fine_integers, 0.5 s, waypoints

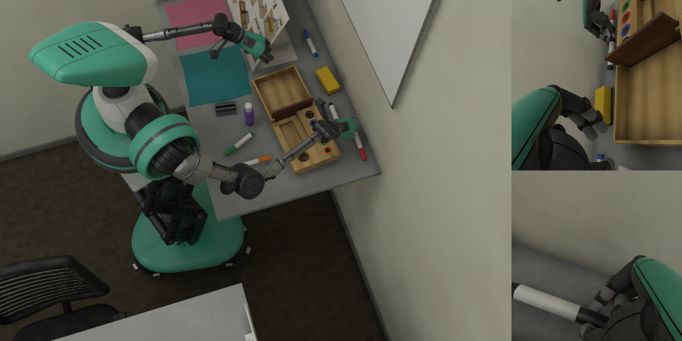R 625 -304 32, 16 36 -92, 91 -41 0, 6, tips 15 31 124, 16 59 125, 7 44 66, -9 40 59, -20 39 54. L 546 53 151, 45 1 -89, -26 96 -12, 27, tips 15 -26 124, 24 -68 126, 6 -67 125, -10 -40 66, -21 -39 60. Base. Camera -141 -890 1761, 22 34 -92, 79 -61 -4
62542,-30365,3218,-24159,-15665,-4892,568,1518,3106,12382,1570,5920,12499,653,4428,6610,-939,3983,5884,-2044,3853,5377,54611,5310,15063,-3960,26482,-814,2656,1489,-2589,12442,2406,-6758,12559,641,-6732,12542,-1009,-4033,6607,-2101,-3940,5968,0,0,0

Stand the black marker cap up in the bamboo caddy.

61005,-26576,16789,-25768,-20993,652,0,1630,4110,12088,1701,5034,12208,647,4422,6590,-959,4008,5893,-2023,3931,5428,54575,5318,15086,-3961,26478,-814,2637,1492,-2598,12442,2446,-6748,12577,644,-6738,12539,-1012,-4025,6570,-2128,-3860,5886,15,-4,3
